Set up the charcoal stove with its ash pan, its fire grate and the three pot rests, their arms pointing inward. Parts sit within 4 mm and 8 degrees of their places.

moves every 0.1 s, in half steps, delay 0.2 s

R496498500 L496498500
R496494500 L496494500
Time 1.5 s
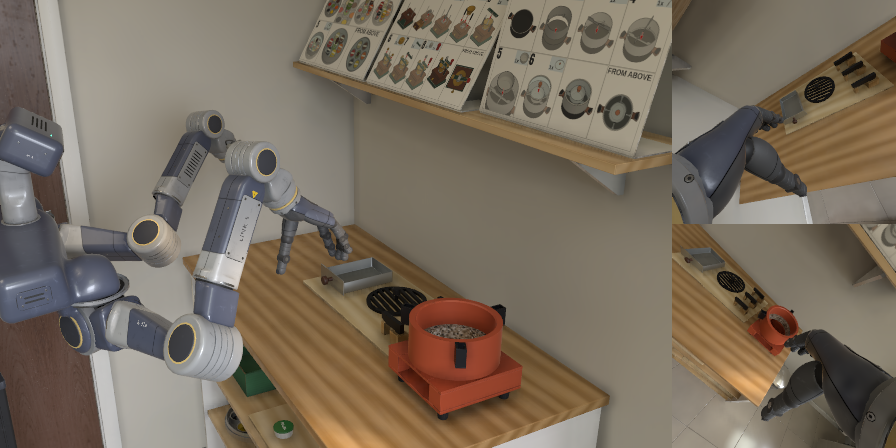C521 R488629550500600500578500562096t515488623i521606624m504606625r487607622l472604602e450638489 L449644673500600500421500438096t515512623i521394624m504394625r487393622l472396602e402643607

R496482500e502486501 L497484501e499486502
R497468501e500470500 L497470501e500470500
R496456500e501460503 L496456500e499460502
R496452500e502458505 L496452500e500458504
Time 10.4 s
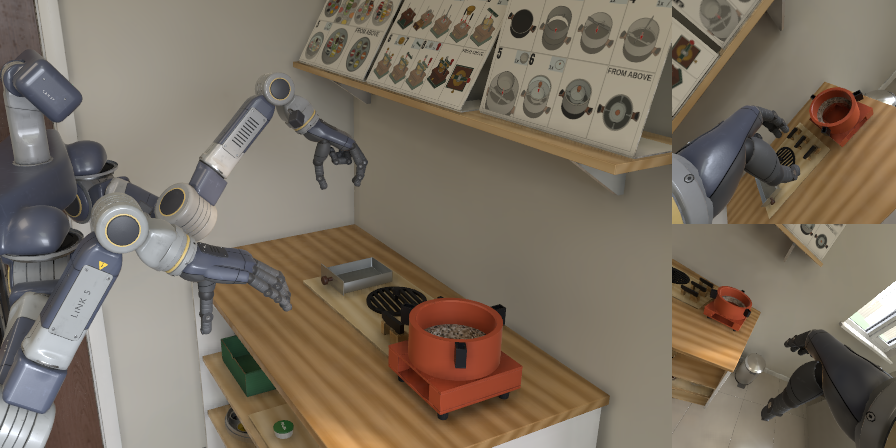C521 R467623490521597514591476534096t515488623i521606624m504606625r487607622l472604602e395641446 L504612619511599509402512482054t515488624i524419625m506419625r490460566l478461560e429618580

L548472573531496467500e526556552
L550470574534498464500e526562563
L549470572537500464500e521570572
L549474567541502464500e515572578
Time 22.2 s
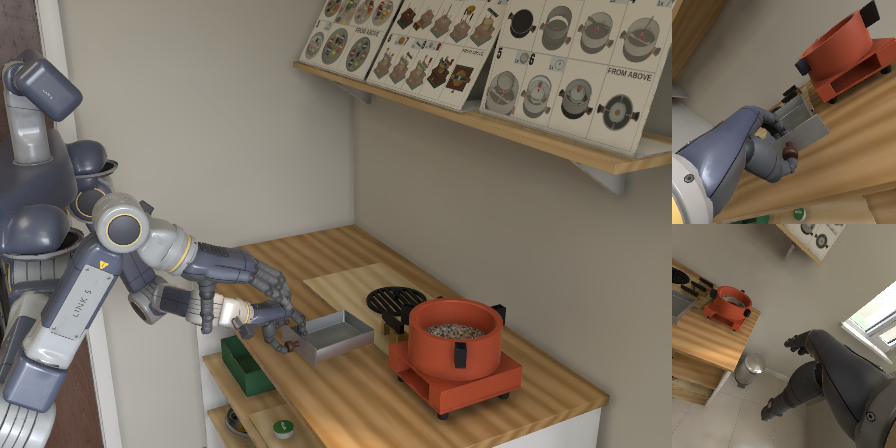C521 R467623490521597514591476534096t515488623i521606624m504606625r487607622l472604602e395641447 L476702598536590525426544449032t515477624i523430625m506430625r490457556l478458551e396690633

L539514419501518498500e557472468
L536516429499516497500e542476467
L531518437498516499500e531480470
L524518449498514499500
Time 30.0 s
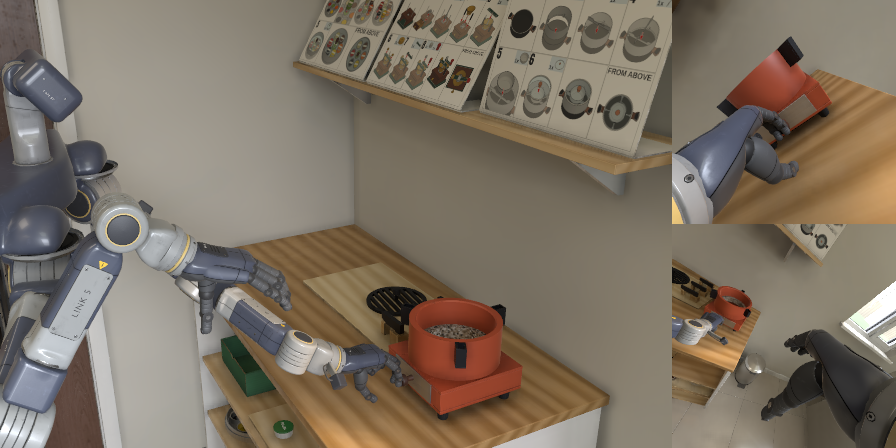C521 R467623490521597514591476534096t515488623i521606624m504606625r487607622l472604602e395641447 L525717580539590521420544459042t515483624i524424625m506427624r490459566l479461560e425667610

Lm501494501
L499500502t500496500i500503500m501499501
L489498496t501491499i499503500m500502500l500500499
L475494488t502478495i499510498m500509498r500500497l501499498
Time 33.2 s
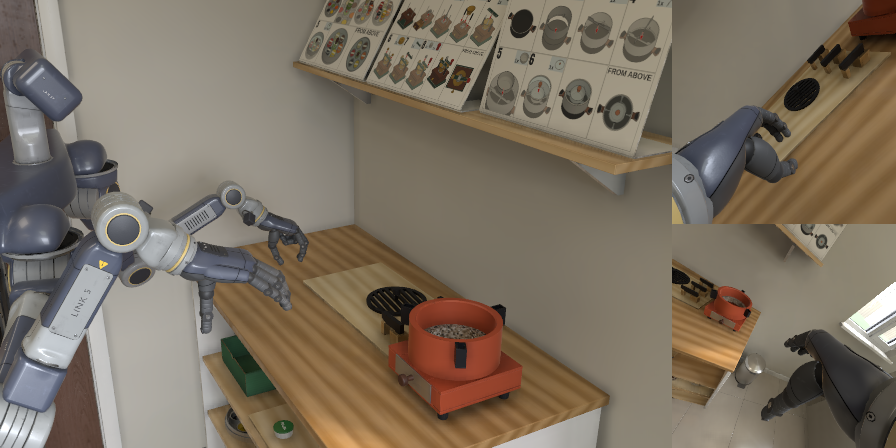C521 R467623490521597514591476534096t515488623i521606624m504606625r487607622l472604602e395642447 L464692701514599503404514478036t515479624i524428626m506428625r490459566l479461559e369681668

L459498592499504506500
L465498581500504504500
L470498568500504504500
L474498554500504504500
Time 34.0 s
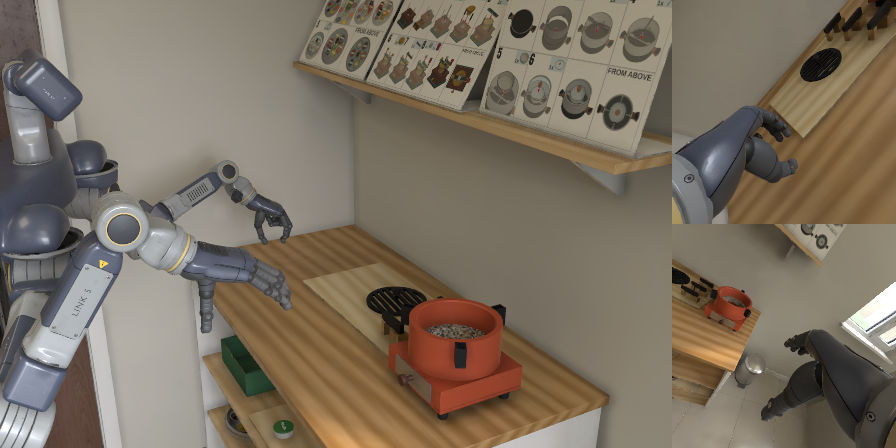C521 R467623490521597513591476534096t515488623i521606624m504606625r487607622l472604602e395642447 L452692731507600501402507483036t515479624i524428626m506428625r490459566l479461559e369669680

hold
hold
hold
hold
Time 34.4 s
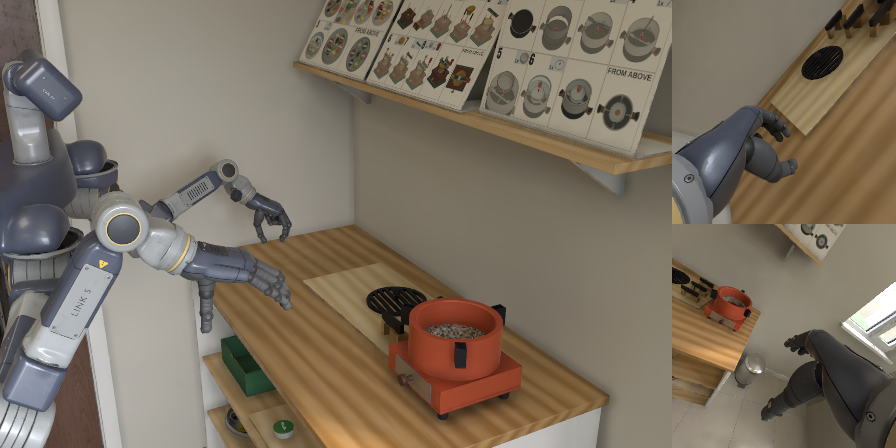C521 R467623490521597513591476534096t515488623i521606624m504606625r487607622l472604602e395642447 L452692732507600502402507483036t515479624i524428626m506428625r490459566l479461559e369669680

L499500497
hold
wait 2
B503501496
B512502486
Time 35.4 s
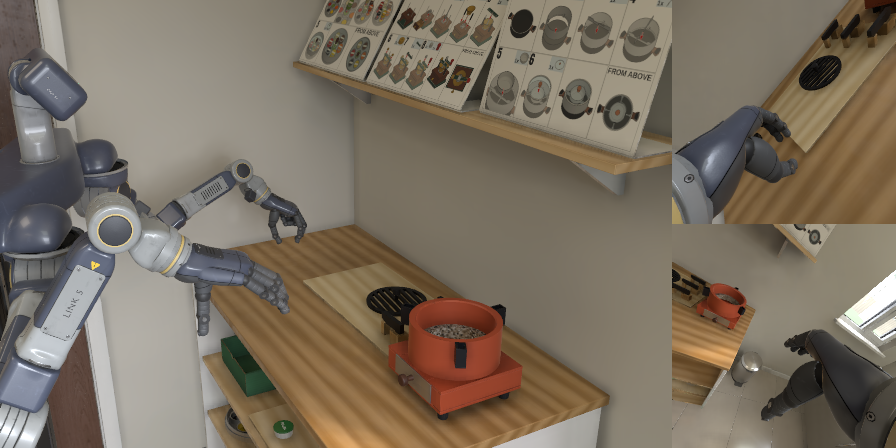C521 R468623484522597512593475526096t515488623i521606624m504606625r487607622l472604602e395641447 L473691726508600501401508491036t515479624i524428626m506428625r490459566l479461559e387669682

B550508442
B546507446
B539506453
B529505465
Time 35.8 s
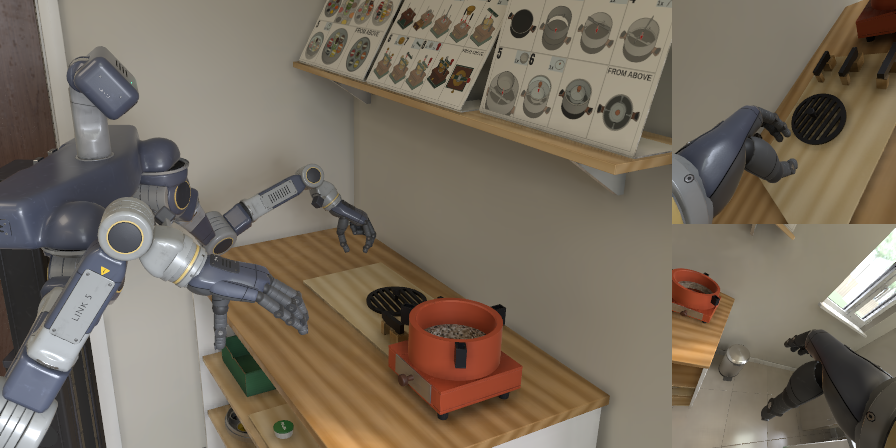C521 R476623473523597508597476510096t515488623i521606624m504606625r487607622l472604602e394642448 L522693710506600500401506508036t515479624i524428626m506428625r490459566l479461559e428669681

L490496500 B517504479
hold
hold
hold
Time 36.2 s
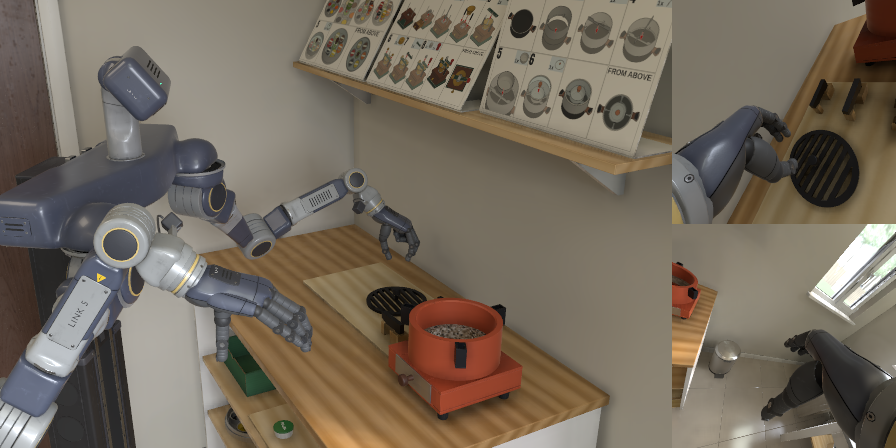C521 R476623467524597506597476503096t515488623i521606624m504606625r487607622l472604602e393642449 L539692700506600499401506515036t515479624i524428626m506428625r490459566l479461559e444669678

hold
hold
hold
hold
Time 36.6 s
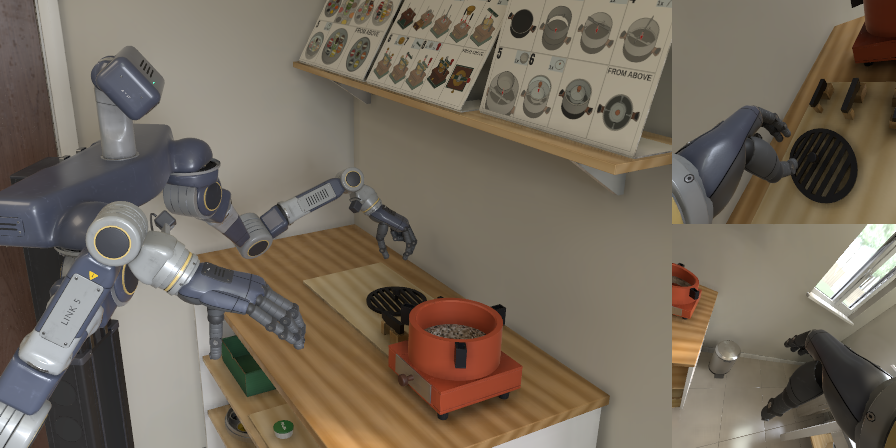C521 R475623467524597506597476503096t515488623i521606624m504606625r487607622l472604602e393642449 L538692700507600499401507515036t515479624i524428626m506428625r490459566l479461559e443669678

hold
hold
hold
L498518498
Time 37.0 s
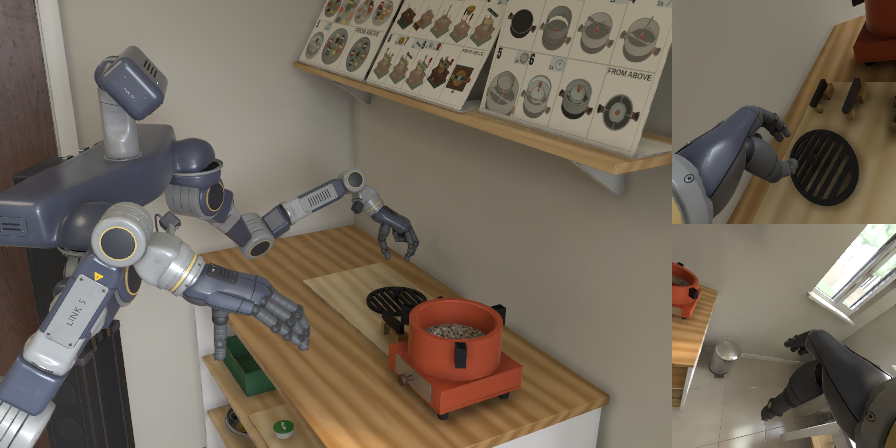C521 R476623467524597506597476503096t515488623i521606624m504606625r487607622l472604602e394641449 L538692700507600499401507515036t515479624i524428626m506428625r490459566l479461559e443669678

L500538498
L498552500
L498556500
L496554499
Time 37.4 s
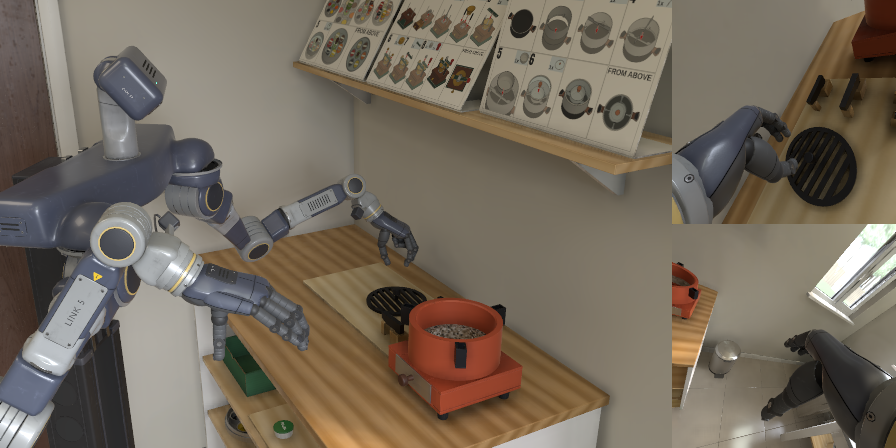C521 R476623467524597506597476503096t515488623i521606624m504606625r487607622l472604602e394642449 L538699700507600499401507515036t515479624i524428626m506428625r490459566l479461559e443672676

L496544497
L498534500
L498524500500502500500
L498512500
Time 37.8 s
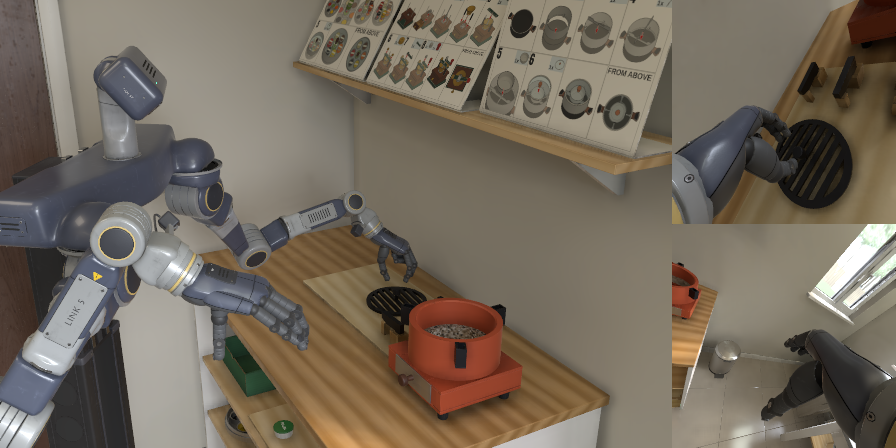C521 R476623467524597506597476503096t515488623i521606624m504606625r487607622l472604602e394642449 L538710700507600499401507515036t515479624i524428626m506428625r490459566l479461559e442675673

hold
hold
hold
hold
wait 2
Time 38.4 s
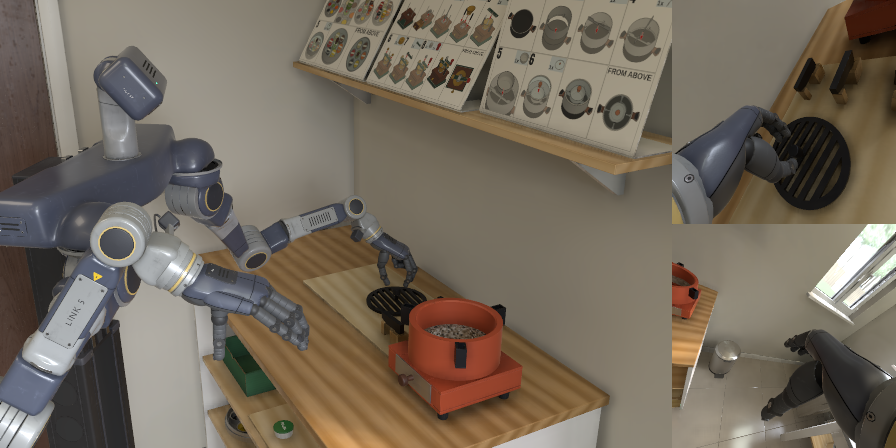C521 R476623467524597506597476503096t515488623i521606624m504606625r487607622l472604602e394642449 L538712700507600499401507516036t515479624i524428626m506428625r490459566l479461559e442675673

L498524500
L498548500
L498548500
L498534500
L498516500
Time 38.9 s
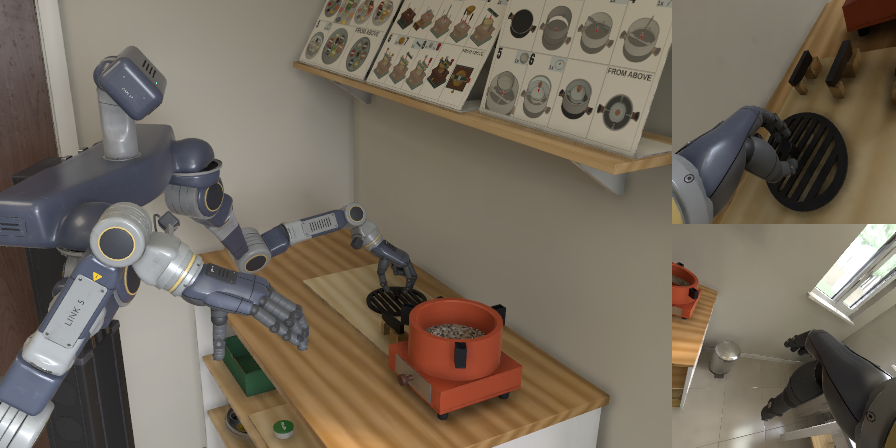C521 R476623467524597506597476503096t515488623i521606624m504606625r487607622l472604602e394642449 L538719700506600499401507516036t515479624i524428626m506428625r490459566l479461559e442677671

L498504500
hold
hold
Lt500496500i500505500m500504500
Lt500495500m500505500
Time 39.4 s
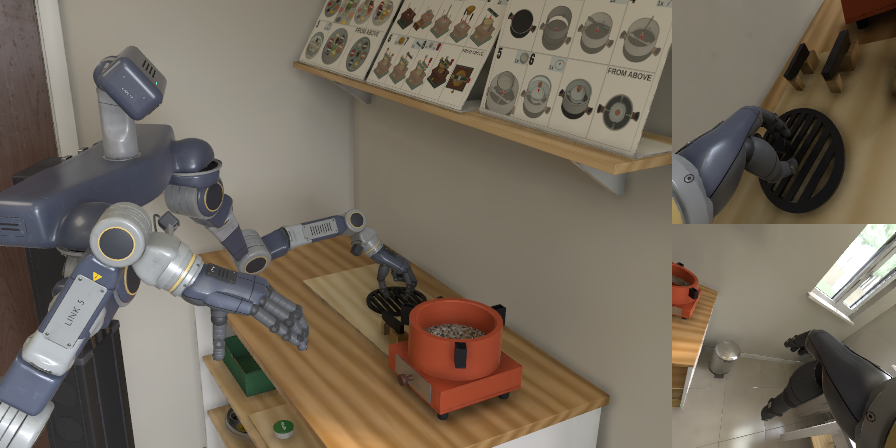C521 R476623467524597506597476503096t515488623i521606624m504606625r487607622l472604602e394642449 L538722700507600499401507516036t515479624i524428626m506428625r490459566l479461559e442677671

Li500506500
Lt500496500i500506500m500505500
Lt500496500i500506500m500505500
Lt500496500i500506500m500505500
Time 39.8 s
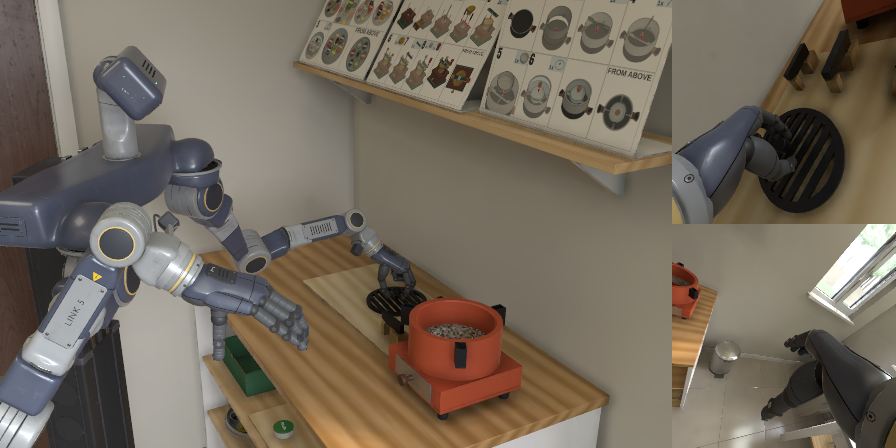C521 R476623467524597506597476503096t515488623i521606624m504606625r487607622l472604602e394642449 L538721700506600499401506516026t515475624i524435626m506433625r490459566l479461559e442677671

Lt500495500i500506500m500505500
Lt500495500i500506500m500505500
Lt500495500i500506500m500505500
Lt500495500i500502499m500505500
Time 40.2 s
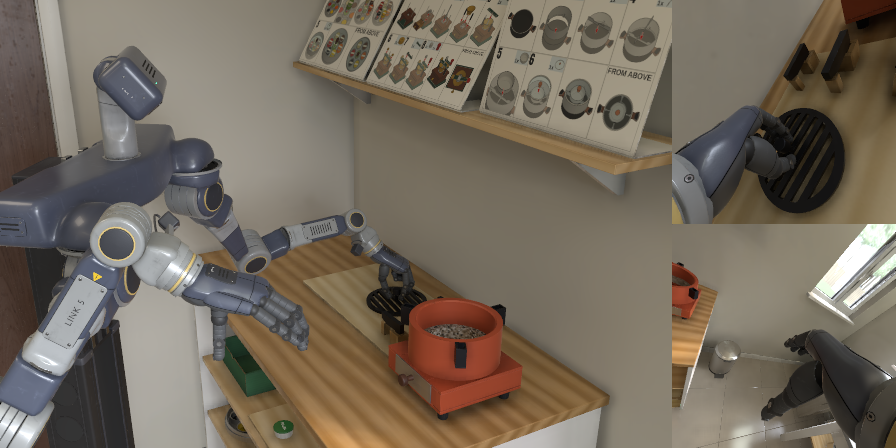C521 R476623467524597506597476503096t515488623i521606624m504606625r487607622l472604602e394642449 L538721700506600499401506516015t515470624i524441626m506439625r490459566l479461559e442677671

Lt500495500m500505500
Lt500495500m500505500
Lt500499500m500505500
Lt501495498i499503499m500502498
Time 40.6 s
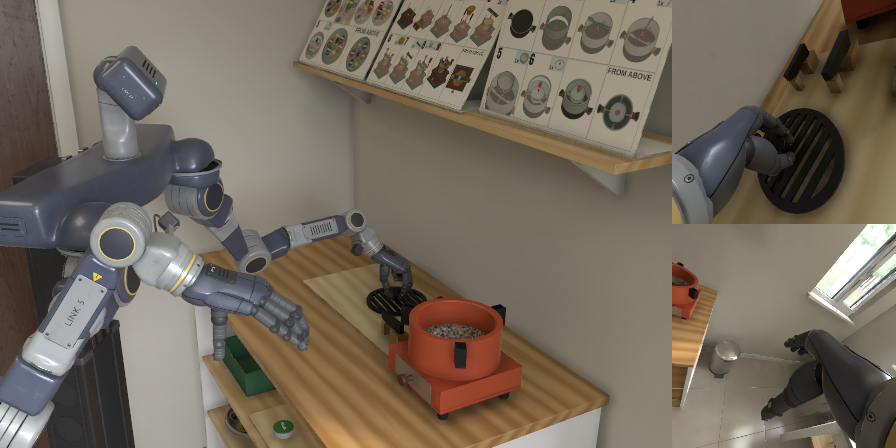C521 R476623467524597506597476503096t515488623i521606624m504606625r487607622l472604602e394642449 L538721700506600499401506516008t515467625i524442625m506445626r490459566l479461559e442677671

Lt501487496i498507498m500505497r500500498l500500498
Lt502480493i498510497m499507495r500500497
L500496500t502480493i498511497m499508496l501500497
L500480500i498511496m499508496r500500497e496494509
L500460498r500500497l501499497
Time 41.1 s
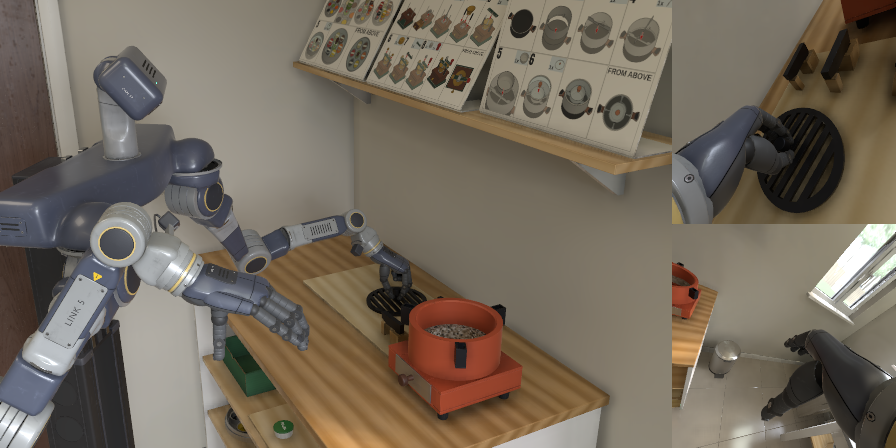C521 R476623467524597506597476503096t515488623i521606624m504606625r487607622l472604602e394642449 L538722700506600499401506516003t515464624i524443625m505447624r490460564l479461557e442677671

L501432494
L501410484r500500497l500500498
L505402462500498498500l500500498
L511404443r499500497l500500498
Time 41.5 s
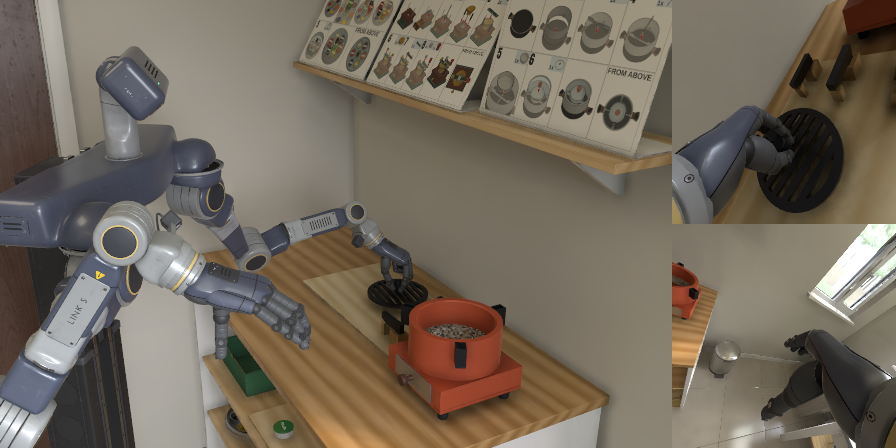C521 R476623467524597506597476503096t515488623i521606624m504606625r487607622l472604602e394641449 L539711698506600499401506516003t514463624i524444625m505447624r491460560l479460554e442675673

L516410430500498500500
L517414424e519484506
L519422416500498500500r500499498l500499499e524484505
L519430412498496500500e531484500
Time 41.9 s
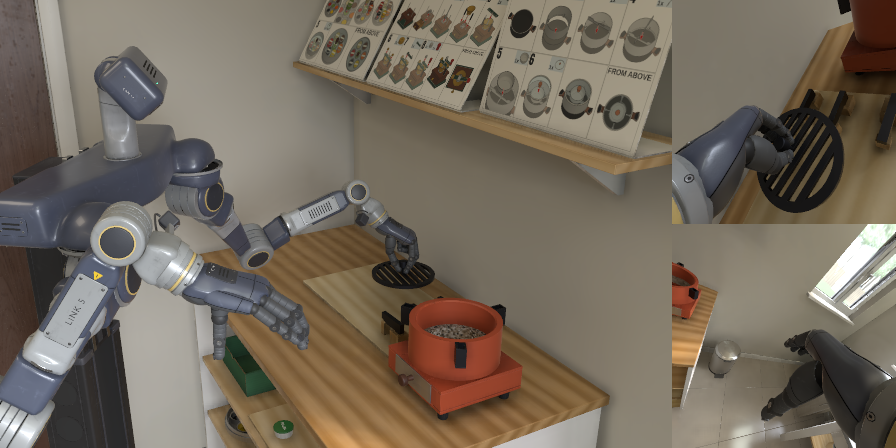C521 R476623467524597506597476503096t515488623i521606624m504606625r487607622l472604602e393641449 L542692684507600500401507514003t514463624i524444625m505447624r490460558l479460552e445673674

L520438408e536486495
L521446402500498500500e540486492
L522454398500496500500i497511496r500498499l500499499e545486488
L522462396e548484485
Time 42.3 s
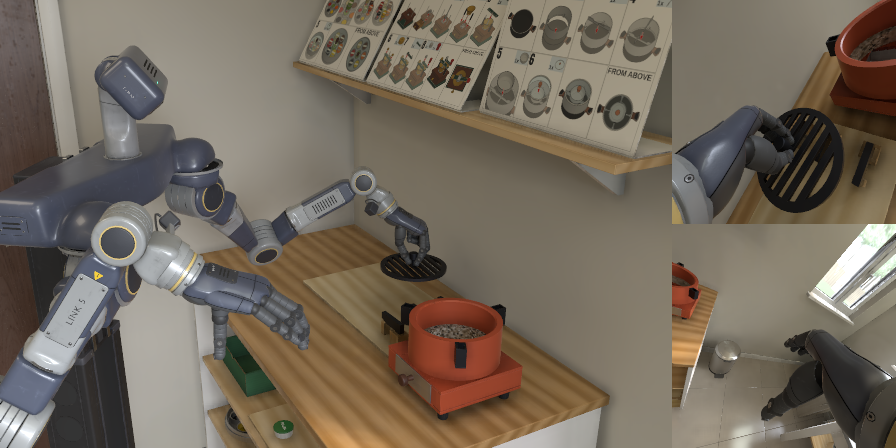C521 R476623467524597506597476503096t515488623i521606624m504606625r487607622l472604602e393642449 L547680664507600499401507512003t514463624i524444625m505447624r490459557l478459552e452670673

L522468396500498500500e549482479
L524472397500496500500e552482474
L525476395e553482468
L523480394500498498500e554482464
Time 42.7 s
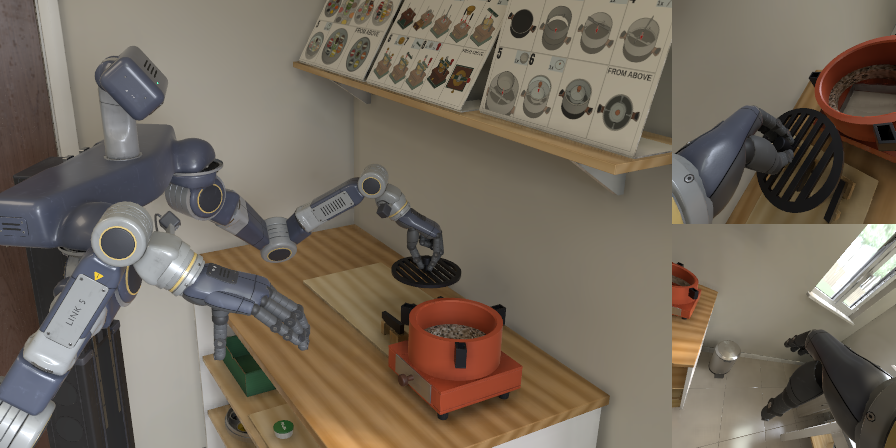C521 R476623467524597506597476503096t515488623i521606624m504606625r487607622l472604602e393641449 L553674641506600499401506509003t514463624i524444625m505447624r490457556l478458551e463667668

L523484394500496498500e553480459
L522488398e552478455
L520494408500498500500e543482456
L516500420500498498500e537486458
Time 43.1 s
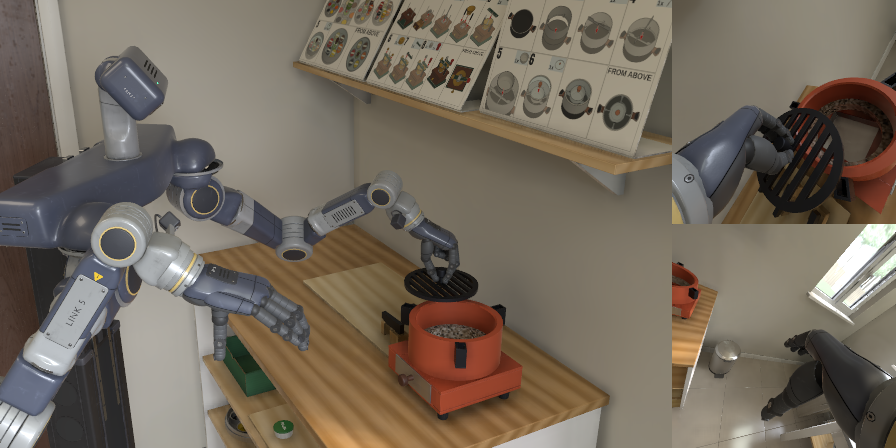C521 R476623467524597506597476503096t515488623i521606624m504606625r487607622l472604602e393641449 L559672617507600500400507507003t514463624i524444626m505447624r490457556l478458551e474663659

L512508437e525492464
L509512453498498500500e516498471
L504512468e510500480
L502508480e507500487
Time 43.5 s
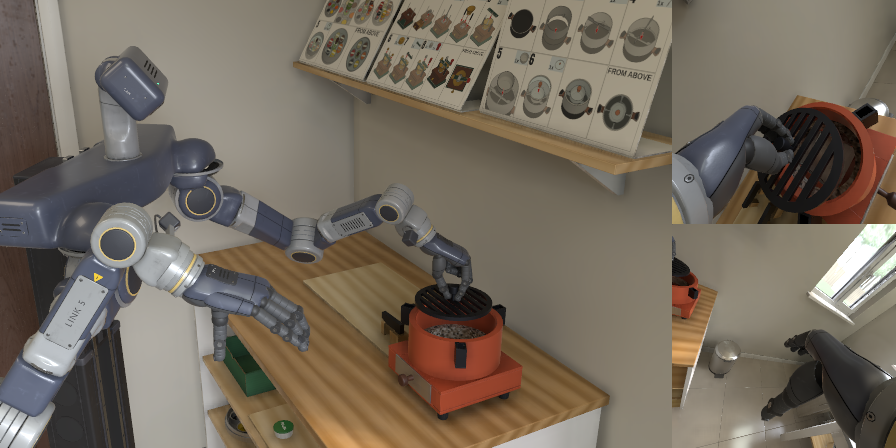C521 R476623467524597506597476503096t515488623i521606624m504606625r487607622l472604602e393642449 L562675602507600500400507505003t514463624i524444626m505447624r490457556l478458551e480662651

L500500492500500498500e504498493
Lt502483494i497512495m500506497e503498496
hold
hold
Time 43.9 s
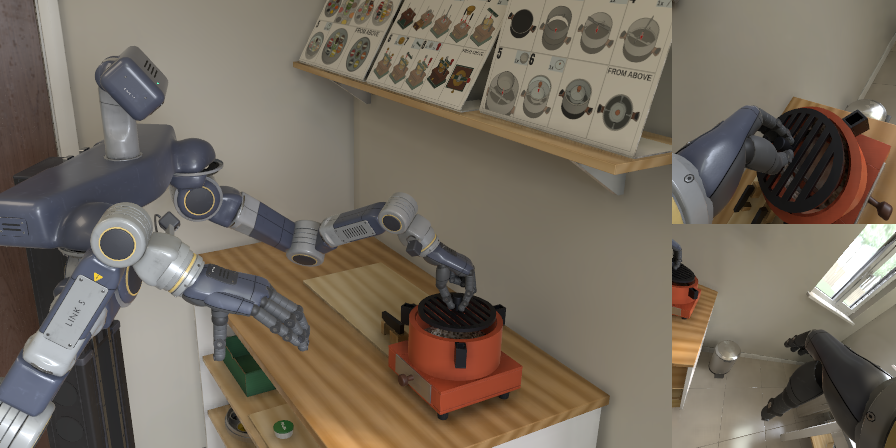C521 R476623467524597506597476503096t515488623i521606624m504606625r487607622l472604602e393642449 L563677599507600500400507505003t514463624i524444625m505447624r490457556l478458551e480662649

hold
hold
L498494502
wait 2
L496492501
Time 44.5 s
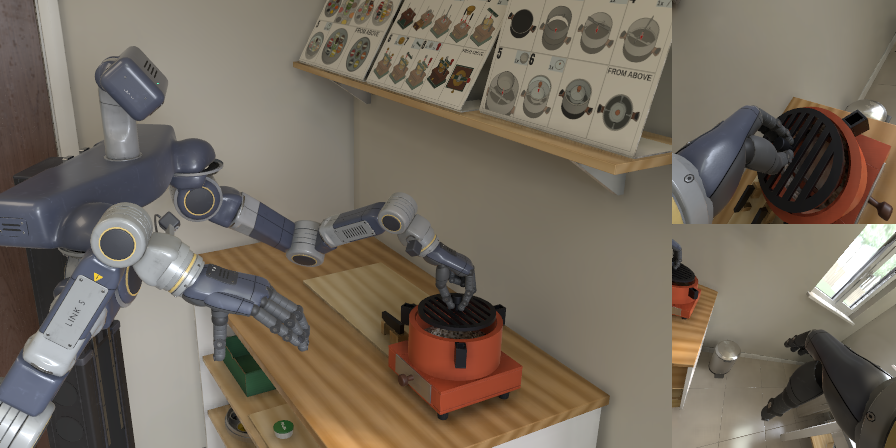C521 R476623467524597506597476503096t515488623i521606624m504606625r487607622l472604602e393642449 L563677599507600500400507505003t514463624i523444625m505447624r490457556l478458551e480662649

hold
hold
L495492503
L495490503
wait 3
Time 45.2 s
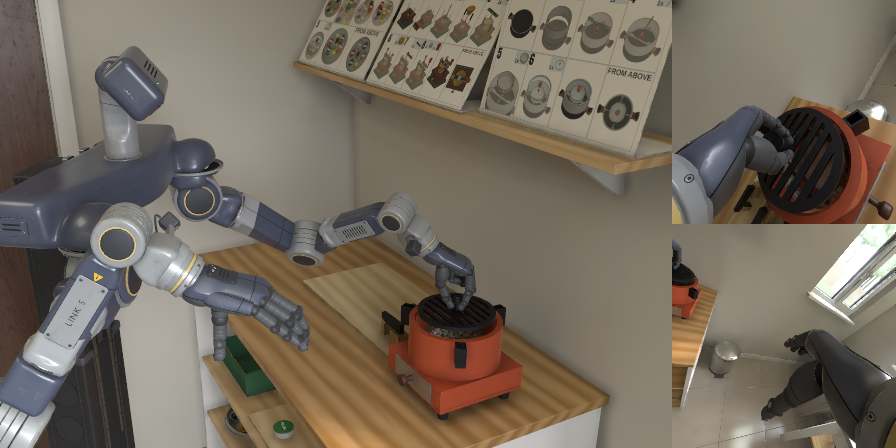C521 R476623467524597506597476503096t515488623i521606624m504606625r487607622l472604602e393642449 L563677600507600500400507505003t514463624i523444625m505447624r490457556l478458551e480662649

L496502501502496498500
L494510501504492499500
L494514499
L496516499
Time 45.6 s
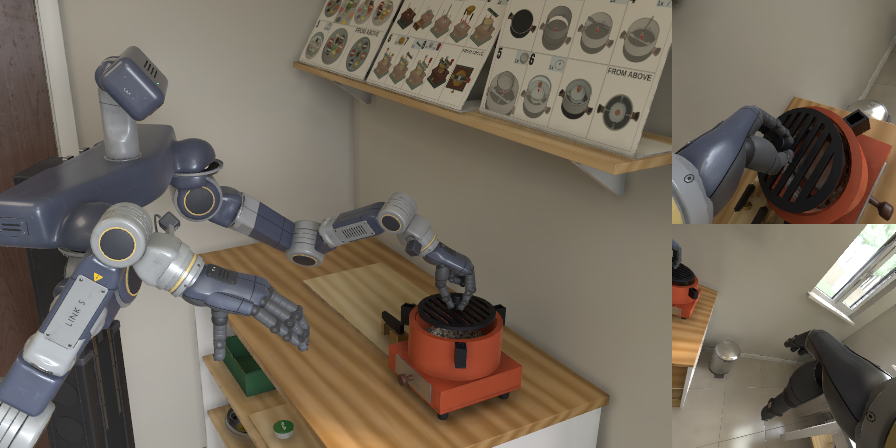C521 R476623467524597506597476503096t515488623i521606624m504606625r487607622l472604602e393642449 L563678600507600501400507503003t514463624i523444625m505447624r490457556l478458551e480663649

L498524502
L497530504
L495536503
L496536501e487514502
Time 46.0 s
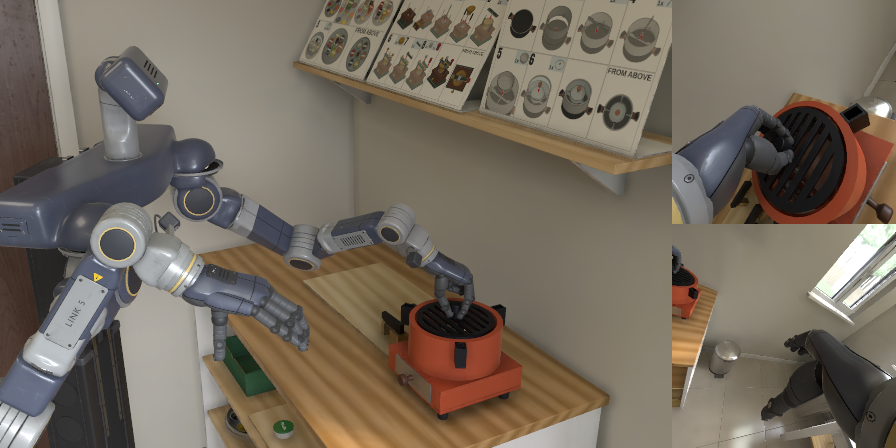C521 R476623467524597506597476503096t515488623i521606624m504606625r487607622l472604602e393642449 L563684600507600502400507502003t514463624i523444625m505447625r490457556l478458551e478666648

L498532502e489510502
L498524502e492508498
L496514501e494506499
L496504501e498502500
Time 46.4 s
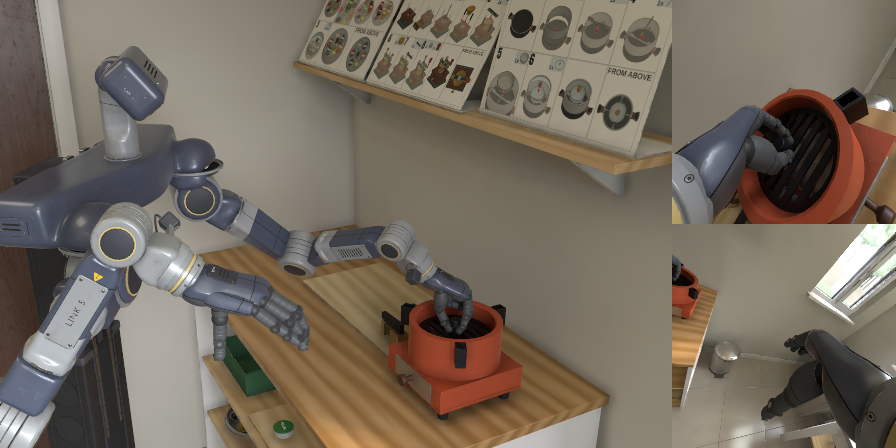C521 R476623467524597506597476503096t515488623i521606624m504606625r487607622l472604602e393642449 L563693600507600502400507502003t514463624i523444625m505447625r490457556l478458551e475669648

L496498501
hold
hold
hold
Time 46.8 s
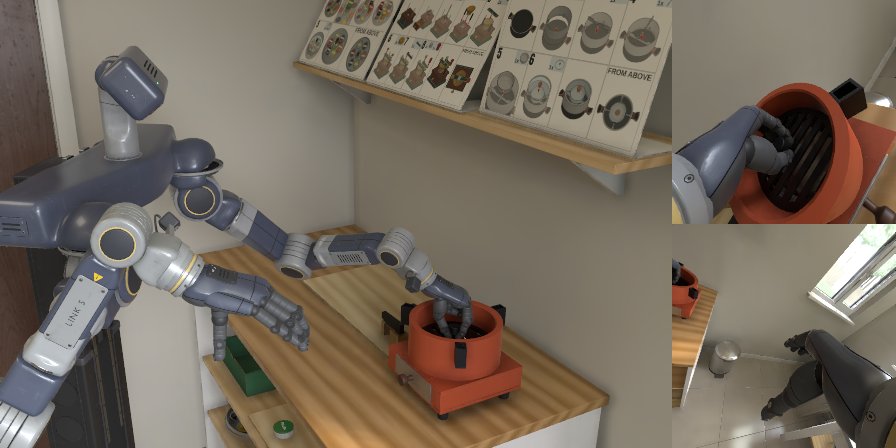C521 R476623467524597506597476503096t515488623i521606624m504606625r487607622l472604602e393642449 L563696600507600502400507502003t514463624i523444625m505447625r490457556l478458551e474670648

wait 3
L498498502t501491498i499506498m500503499
Lt500499500i500501500m500501500
Lt500501500i500498500m500498500
Lt500503500i500498500m500497500
Lt500504500i499497500m500496500
Lt501510500i500492500m500489500r500501502l500501501
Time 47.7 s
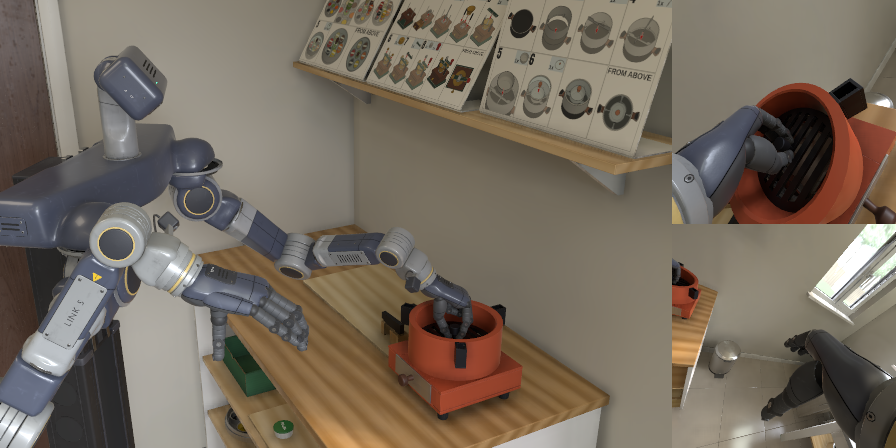C521 R476623467524597506597476503096t515488623i521606624m504606625r487607622l472604602e393642449 L563695600508600502400508502005t514464624i524442626m505446625r490457556l478458551e474670648

Lt501516501i500488500m500485500r500503503l501503503
Lt501515500i500490500m501488500r500502506l501502505
Lt501510500i500495500r500501504
Lt501502500r500500503l500500503
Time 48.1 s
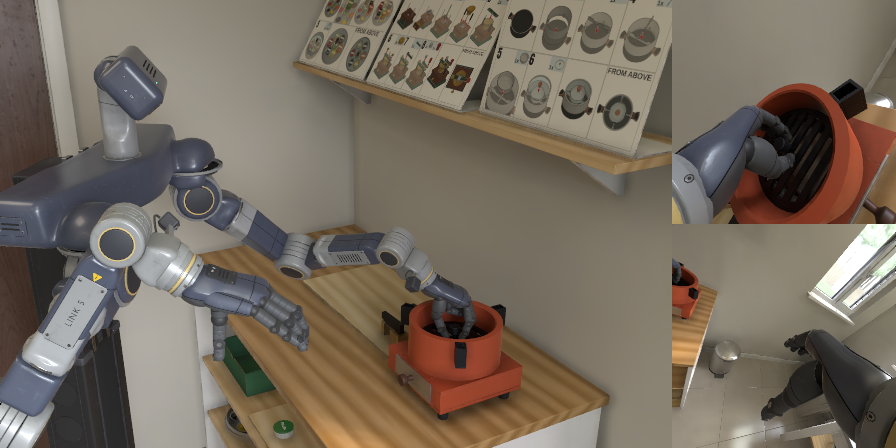C521 R476623467524597506597476503096t515488623i521606624m504606625r487607622l472604602e393642449 L563695600508600502400508502027t514475624i524432626m505433625r490459558l478460553e474670648

L498492502t500497500r500500502l500499503
L498480502t500496500r500500502
L498460502r500500502l500500502
L498440502r500500502
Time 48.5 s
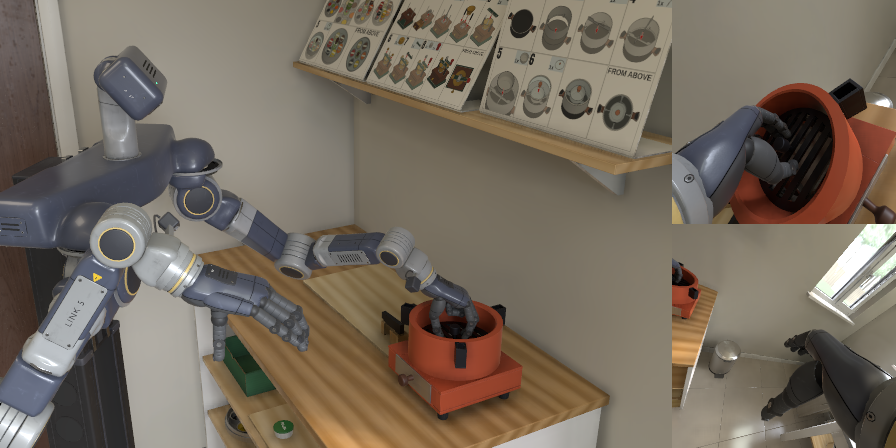C521 R476623467524597506597476503096t515488623i521606624m504606625r487607622l472604602e393642449 L563694600507600502400507502034t515479624i524430626m506429625r490460562l478460557e475669648

L498422502r500500502
L498410502r500500502l501500501e534454503
L500424518498496502500
L503466547494490501500
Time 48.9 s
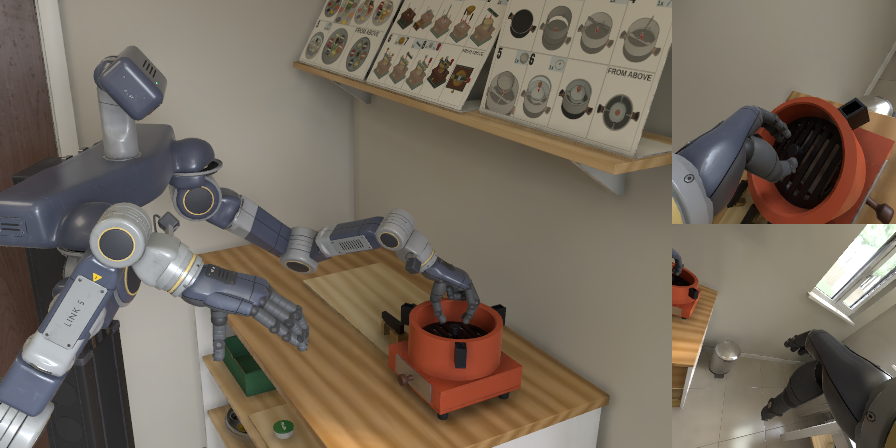C521 R476623467524597506597476503096t515488623i521606624m504606625r487607622l472604602e393642449 L562680600508600502400508502033t515477624i524430626m506429625r490460565l478461558e480662648

L506498575491486502500
L509510591489482502500
L509512600487480502500e473512533
L509516602485480501500e471510533
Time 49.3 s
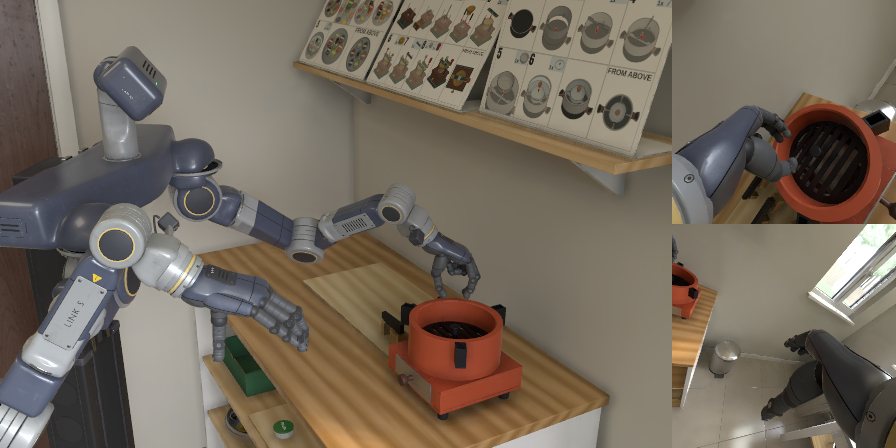C521 R476623466524597506597476503096t515488623i521606624m504606625r487607622l472604602e393642449 L564674611506600497400506493033t515477624i524430626m506429625r490460566l479460559e478662653

L509522600486480499500e470514529
L507530597488480500500
L508536595488480500500
L506542593488480500500
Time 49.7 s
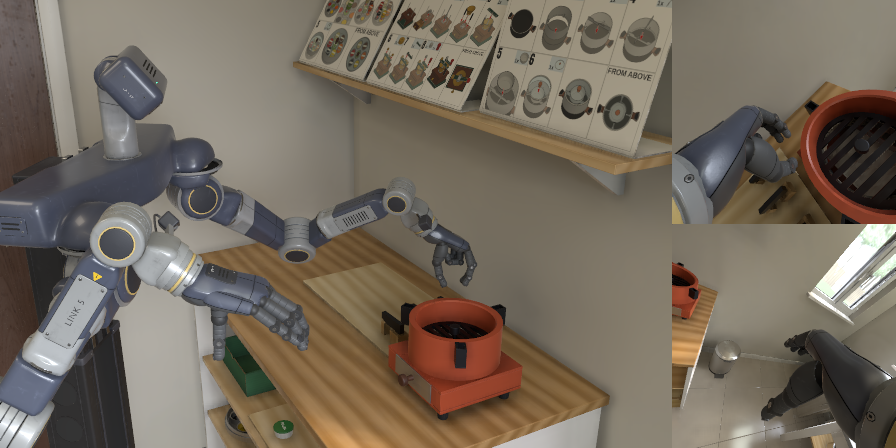C521 R476623467524597506597476503096t515488623i521606624m504606625r487607622l472604602e393642449 L566678632507599488403504477033t515477624i524430626m506429625r490460566l479460559e471665660

L505546589490482498500
L506552583490484498500
L504554572492484498500e482510509
L503552560493486496500e484508507
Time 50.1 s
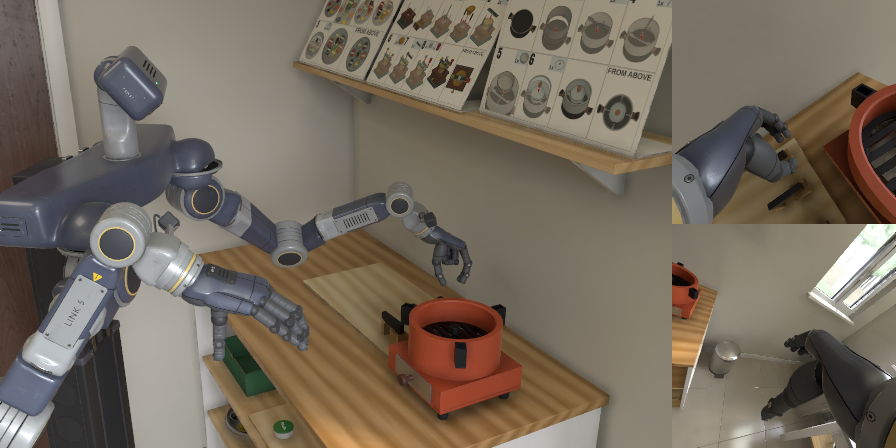C521 R476623467524597506597476503096t515488623i521606624m504606625r487607622l472604602e393642449 L568688652509598480407502464033t515477624i524430626m506429625r490460566l479460559e466669662

L503546549494490497500
L502540539496492499500
L500532529496492499500
L500524520
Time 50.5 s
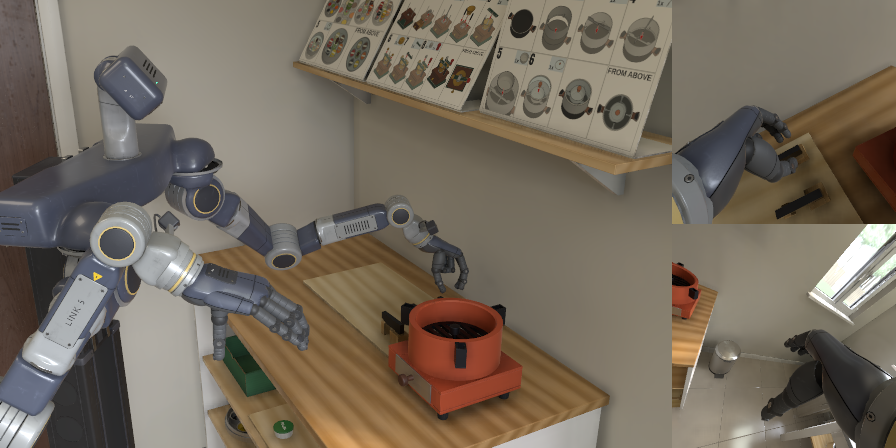C521 R476623467524597506597476503096t515488623i521606624m504606625r487607622l472604602e393642449 L570699665512596476411500455033t515477624i524430626m506429625r490460566l479460559e464670663

L497514514500498498500
L497504506500498498500
hold
hold
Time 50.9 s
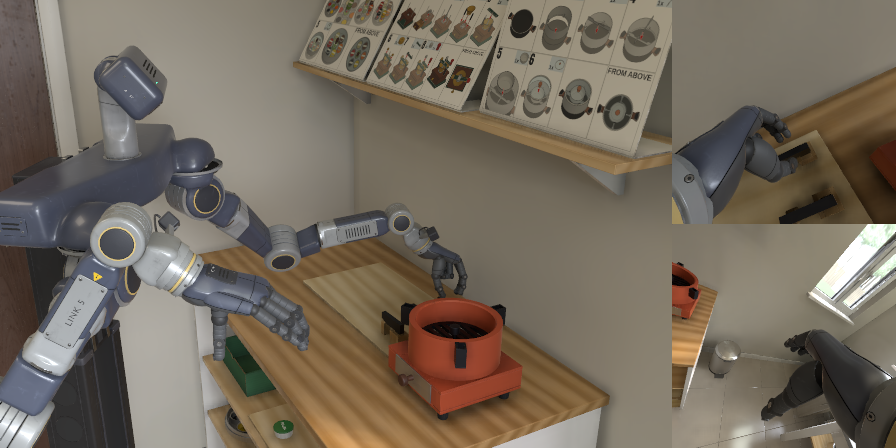C521 R476623467524597506597476503096t515488623i521606624m504606625r487607622l472604602e393642449 L570704669514596475412500452033t515477624i524430626m506429625r490460566l479460559e463671663

hold
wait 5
L500500500
hold
hold
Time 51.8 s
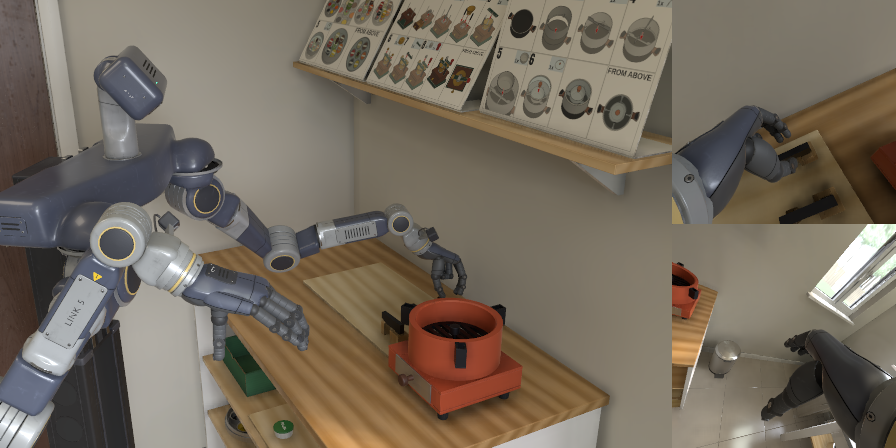C521 R476623467524597506597476503096t515488623i521606624m504606625r487607622l472604602e393642449 L570704668514596475412500452033t515477624i524430626m506429625r490460566l479460559e463671663

L498498500
hold
L498502500t500497500i500505500m500504500
L500524500t500496500i500506500m500505500
L500546500i500506500
L500546502t500497500i500506500m500505500
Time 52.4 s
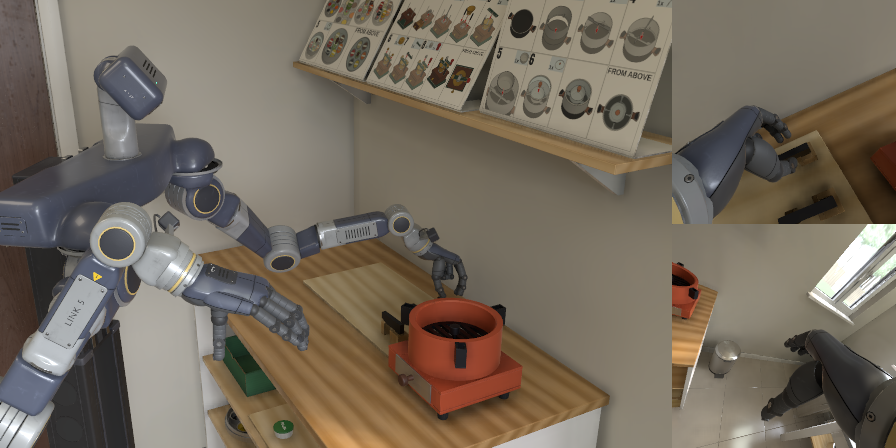C521 R476623467524597506597476503096t515488623i521606624m504606625r487607622l472604602e393642449 L571706668514596475412500452027t515475624i524433626m506432625r490460566l479460559e463672662

L498534502t500497500i500506500m500505500
L498516500t500497500i500506499m500505500
Lt500496500i500506499m500505500
Lt500496500i500506500m500505500
